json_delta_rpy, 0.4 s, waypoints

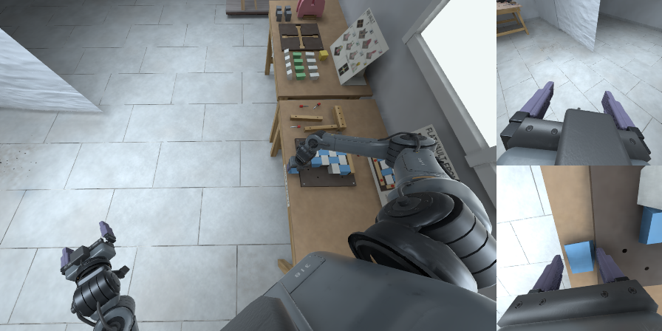R 313 -440 37, 0 0 -100, -55 -84 0, 63. L 485 392 356, 86 25 -44, 20 -96 -17, 94. Base. Head -36 69. Camera 205 -33 926, 29 -21 -93, -59 -81 0

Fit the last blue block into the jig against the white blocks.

{"right": {"position": {"x": 0.6, "y": -0.6, "z": -5.6}, "grip": 0.38}, "left": {"position": {"x": 0.0, "y": -0.4, "z": -0.1}}, "base": {"forward": 0.0, "left": 0.1, "turn_left": 0.0}}
